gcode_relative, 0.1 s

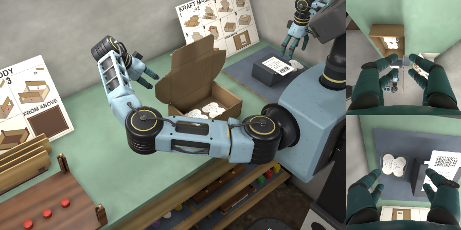R 461 -463 920, 0 1 -100, -10 99 1, 90, tips 18 -53 131, 19 53 131, -19 53 131, -19 -53 131. L 552 221 1041, 0 -64 -77, 100 2 -2, 21, tips 19 19 131, 19 -18 131, -19 -19 131, -19 19 131. Base. Camera -277 773 1808, 57 -45 -69, -62 -79 0

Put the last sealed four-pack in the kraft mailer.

T1 G91 G1 X-0.5 Y-3.0 Z0.0 A0.0 B0.2 C-0.6 S89.9
T2 G91 G1 X0.0 Y-0.4 Z0.1 A0.0 B0.0 C0.0 S21.5
